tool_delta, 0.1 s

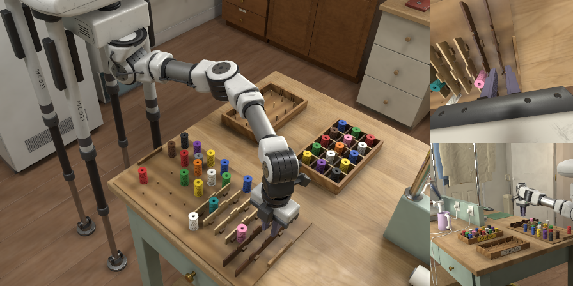R 146 888 633, 0 100 0, 72 0 -69, 17. Base. Camera 1874, 1 69 73, 100 -1 0

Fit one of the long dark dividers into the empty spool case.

R501499511 B500500500
